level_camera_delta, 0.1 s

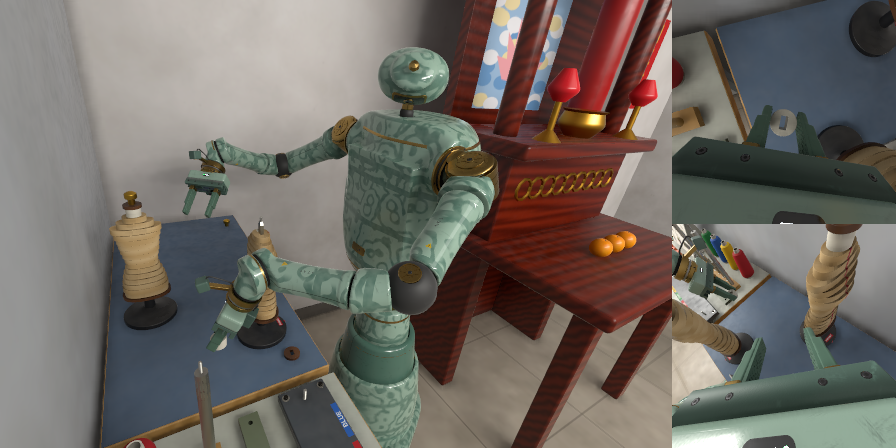R -358 399 885, -11 65 -76, -99 0 14, 54. L -216 559 573, -46 89 2, 3 -1 100, 33. Base. Camera 1485, 3 42 91, 100 -8 0

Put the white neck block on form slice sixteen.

R500500500 L507451519500517500496
